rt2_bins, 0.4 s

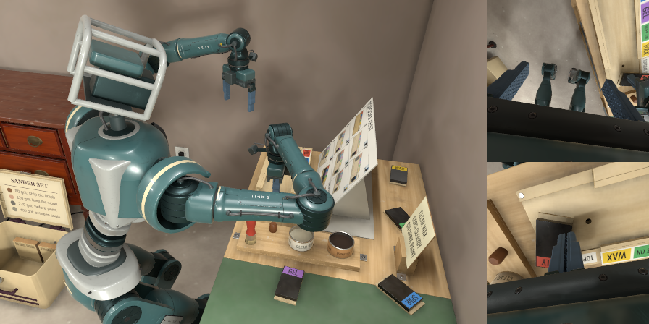R 421 -193 60, -1 -1 -100, 83 56 -2, 2. L 481 58 263, 0 0 -100, 0 -100 0, 110. Base. Camera -324 -861 845, 55 62 -56, 75 -67 1

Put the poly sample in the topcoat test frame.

0 127 123 129 128 128 115 162 128 128 128 128 128 128 0 128 128 128
